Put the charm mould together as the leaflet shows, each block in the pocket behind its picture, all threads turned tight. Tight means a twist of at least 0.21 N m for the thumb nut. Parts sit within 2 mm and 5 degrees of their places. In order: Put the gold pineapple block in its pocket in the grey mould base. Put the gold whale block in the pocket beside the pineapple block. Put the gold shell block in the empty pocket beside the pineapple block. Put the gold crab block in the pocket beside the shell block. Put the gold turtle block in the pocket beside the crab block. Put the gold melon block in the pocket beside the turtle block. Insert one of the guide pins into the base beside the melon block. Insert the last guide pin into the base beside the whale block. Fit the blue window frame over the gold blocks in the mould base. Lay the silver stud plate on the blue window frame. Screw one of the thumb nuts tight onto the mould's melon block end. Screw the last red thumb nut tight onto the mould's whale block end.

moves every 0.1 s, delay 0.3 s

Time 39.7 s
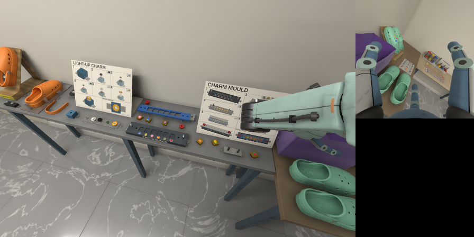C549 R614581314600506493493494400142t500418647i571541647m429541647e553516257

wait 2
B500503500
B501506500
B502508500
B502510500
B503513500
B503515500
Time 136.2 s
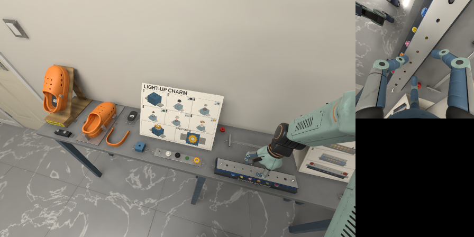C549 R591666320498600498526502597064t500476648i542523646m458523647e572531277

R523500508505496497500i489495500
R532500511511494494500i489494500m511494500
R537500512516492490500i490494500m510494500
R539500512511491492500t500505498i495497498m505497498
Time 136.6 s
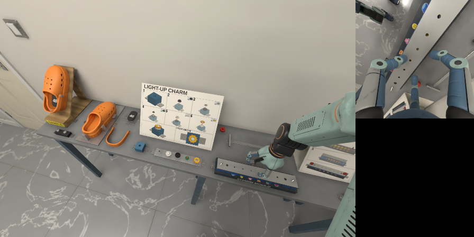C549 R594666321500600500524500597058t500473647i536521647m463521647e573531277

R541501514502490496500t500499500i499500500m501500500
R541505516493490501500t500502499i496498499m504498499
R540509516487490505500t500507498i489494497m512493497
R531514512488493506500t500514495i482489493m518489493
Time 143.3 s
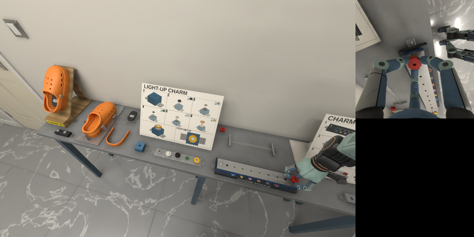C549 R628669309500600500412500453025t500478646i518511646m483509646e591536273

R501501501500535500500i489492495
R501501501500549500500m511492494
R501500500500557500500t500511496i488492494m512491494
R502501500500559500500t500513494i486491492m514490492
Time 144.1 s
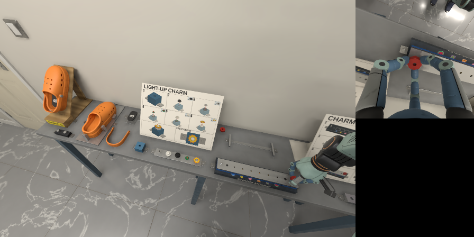C549 R629669309500600500422500563025t500479646i518510646m484510646e591537273

R501500499500558500500
R501500498500558500500
R501501498500560500500
R500501498500560500500
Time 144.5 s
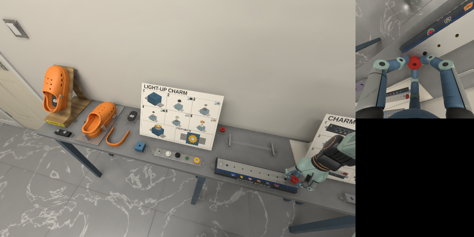C549 R629669309500600500500500600024t500479646i518510646m484509646e591537273

R500500498500558500500
R500500499500559500500
R499501499500558500500
R499501499500558500500
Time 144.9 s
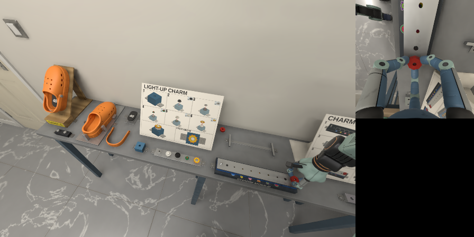C549 R629669309500600500572500569024t500479646i518510646m484509645e592537273

R499500499500559500500
R499500499500558500500
R499501500499559500500
R499501500499559500500t500515493i483490491m515487491
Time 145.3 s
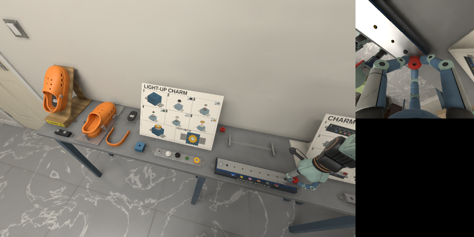C549 R629669308499600500599501488024t500478646i518510646m484509645e592537273

R499500500500558499500
R499500501500559499500
R499501501500559500500
R499501501500558500500
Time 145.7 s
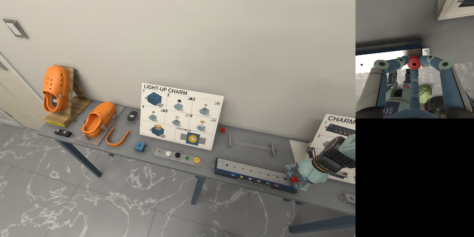C549 R629669308500600500552500415024t500478646i518510646m484509646e591537273

R500500501500550500500
R500500501500539500500
R500501501500523500500
R500501500500509500500t500510496i489493495m510491494
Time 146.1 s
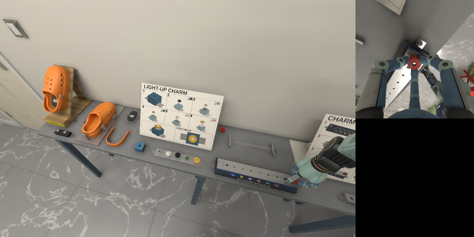C549 R628669309500600501467501405024t500478646i518510646m484509646e591536273

Rt500511495i488492494m511490493
Rt500513494i486491493m513489492
Rt500514494i485491492m514489491
R500500500499497500500t500507498i493495497m507494497
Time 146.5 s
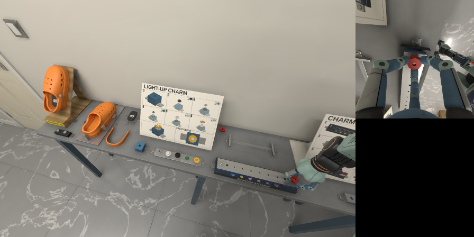C549 R628669309500600501441501419025t500478646i518510646m484509646e591536273

R501500500499494500500t500499500i501500500m499500500
R501500500500479500500t500498500i502501500m498501500
R501500500500457500500t500496500i503501500m497502500
R501500501500445500500
R501500501500442500500i502500500
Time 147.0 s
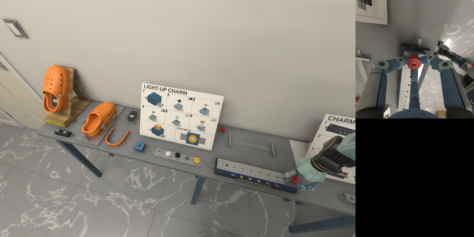C549 R628669309500600500448500414027t500477646i519511646m482509646e591536273

R501500500500442500500t500501500
R501499500500441500500
R501499500500441501500t500501500i501501500m498502500
R500500500500441501500
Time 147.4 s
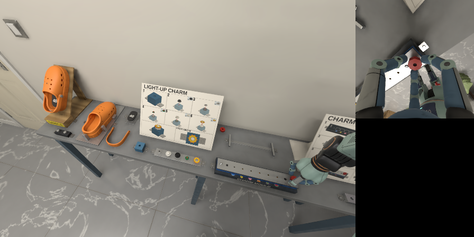C549 R629669309500600500517500401033t500474646i521512646m479510646e591536273

R500500500500441500500t500499500
R500500500500442500500m499501500
R500500500500442500500
R500500500500441500500
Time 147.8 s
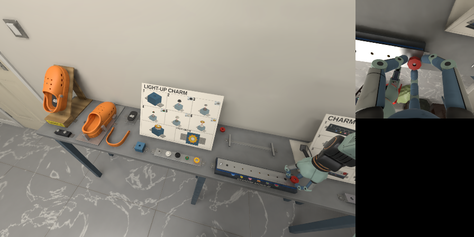C549 R629668309500600500588500452034t500475646i522513646m478512646e591537273

R500500500500441500500m500501500
R500500500500441501500
R500500500499442501500
R500500500500441500500
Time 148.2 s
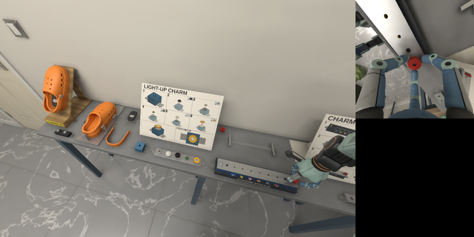C549 R629668309500600500593500538036t500474646i522513646m477513646e591536273

R500500500500442500500
R500500499500440500500
R500500500500441500500
R500500500500441500500
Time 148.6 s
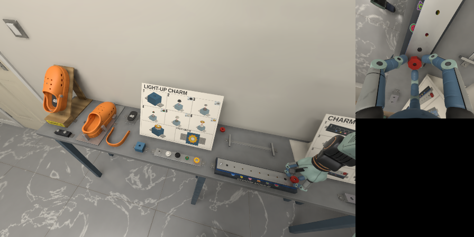C549 R629668309500600500517500599036t500474646i522513646m477513646e591536273

R500500500500441501500
R500500500500441501500
R500500500500441500500
R500500500500441500500
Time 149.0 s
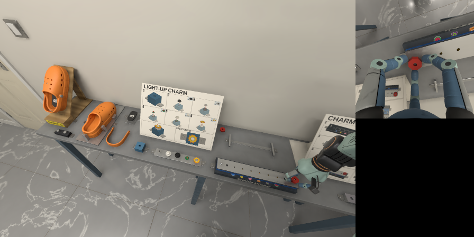C549 R629668309500600500434500575036t500474646i522513646m477513646e591536273

R500500500500442500500
R500500500500443500500
R500500500500458500500
R500500500500482500500
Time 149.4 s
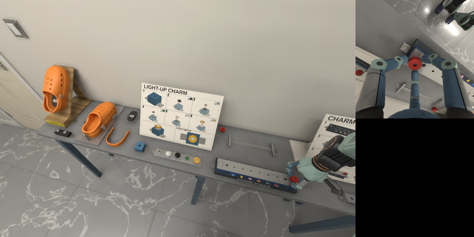C549 R629668309500600500400500505036t500474646i522513646m477513646e591537273

hold
hold
R500500500500502500500t500505500i496498500m504497500
R500500500500504500500
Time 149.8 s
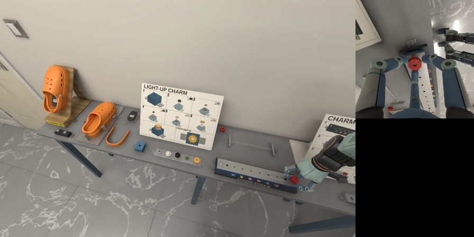C549 R629668309500600499414500448036t500474646i522513646m477513646e591537273

R500500500500505500500t500505500i496498500
R500500500500509500500t500501500i499500500m501500500
R500500500500527500500t500505498i493496497m507496497
R500500500500548500500t500511495i486492493m514491493
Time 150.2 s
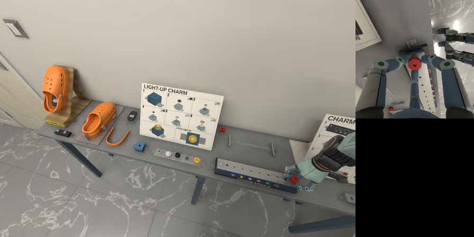C549 R629668309500600499413500451029t500478647i520511646m480511647e591537273

R500500500500557500500t500514493i481490489m518488489
R500500500500558500500m517488490
R500500500500559500500i481493490
R500500500500559500500i482493491
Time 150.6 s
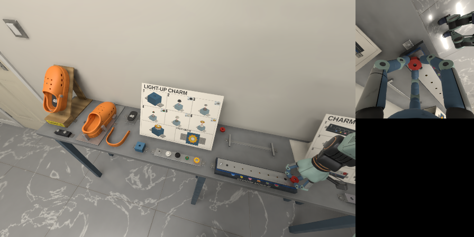C549 R629669309500600500400500490026t500480646i519510646m482511646e591537273

R501499501500560500500
R501499501500558500500i482493491
R501500501500558500500
R501500500500559500500
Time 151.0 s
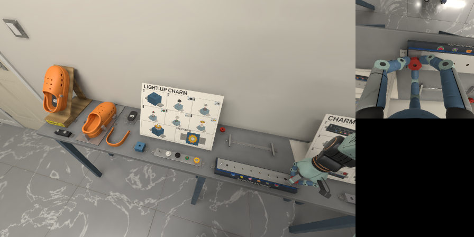C549 R629669309500600500430500572025t500481645i518509645m482511646e591537273

R501499500500558500500i481494491
R501500500500559500500
R501500500500559500500
R501499500500560500500
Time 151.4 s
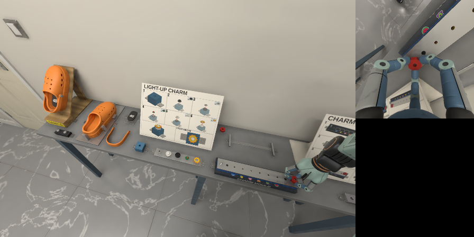C549 R629669309500600500511500599025t500480645i519509645m482511646e592537273

R501500500500560500500
R501500500500559500500
R501499499500559500500i481495491m516488491
R501500499500559500500
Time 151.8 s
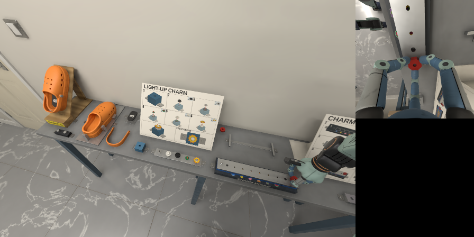C549 R629669309500600501585500553025t500480645i518509645m482511646e591536273

R501500499500559500500
R500499499500559500500
R500500499500558500500
R500500499499559500500
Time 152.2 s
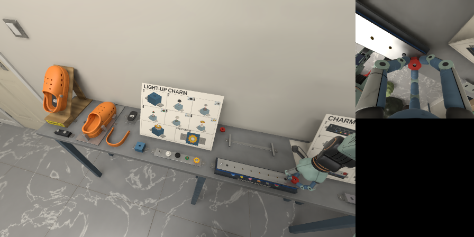C549 R629669309500600501594500467025t500480645i518510645m482510646e591537273

R500500499499559500500
R500500499500558500500
R499500499500558500500
R499500500500553500500
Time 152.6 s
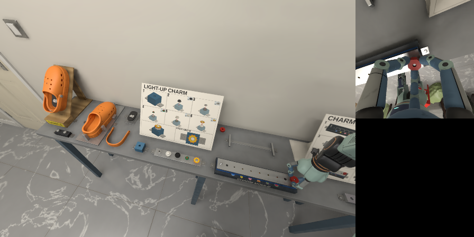C549 R629669309500600500532500405025t500480645i517510645m481510646e591537273

R499500500500533500500m518489490
hold
hold
R499499500499500500500
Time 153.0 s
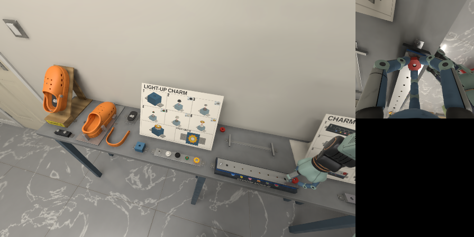C549 R629669309500600500445500417025t500480645i517510645m481510646e591537273

hold
hold
R499500500500495500500t500509496i487496494m514492493
R499500500500488500500t500503499i495498498m505497498
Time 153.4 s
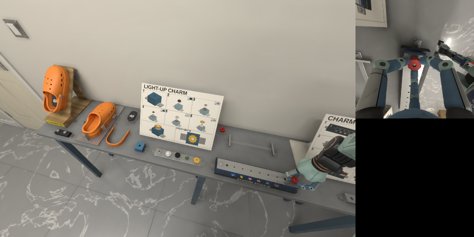C549 R629669309500600500441500419025t500480645i517510645m481510646e591537273

R499499500500470500500t500499500i501500500m499501500
R499499500500451500500t500497500i503501500m498502500
R499500500500442500500m498502500
R499500500500440500500i502501500
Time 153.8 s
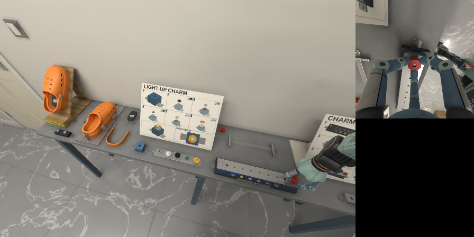C549 R629669309500600500448500415025t500480646i517510645m481510646e591537273

R500500500501441500500
R500500501500441501500
R500499500500442500500
R500500500500441500500
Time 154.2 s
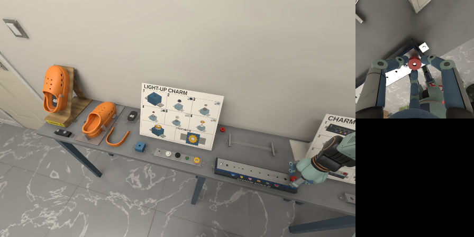C549 R629669309501600500537500407032t500477646i520512646m478512646e591536273

R500500500500442500500t500499500i501501500m499501500
R500500500500441500500
R500500500500441500500t500498500i501501500
R500500500500441500500t500498501i501501501
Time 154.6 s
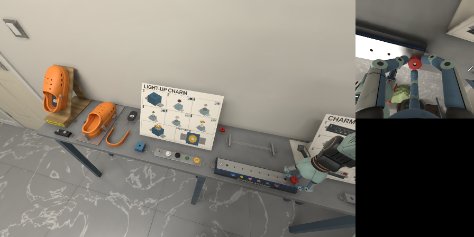C549 R629669309501600500592500460032t500476646i521512646m478512646e591536273

R501500500500441500500i501500501
R501500500500441500500
R500500500499442500500i501500500m500501500
R500500500499441500500
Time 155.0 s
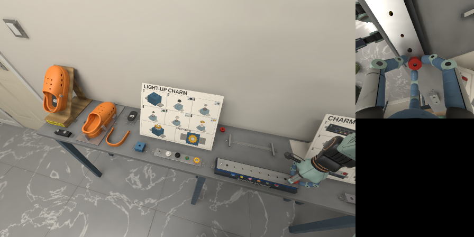C549 R629669309501600500588499547035t500475646i522513646m477513646e591536273

R500500501500441500500
R500500500500442500500
R500500500500441500500
R500500500500441500500
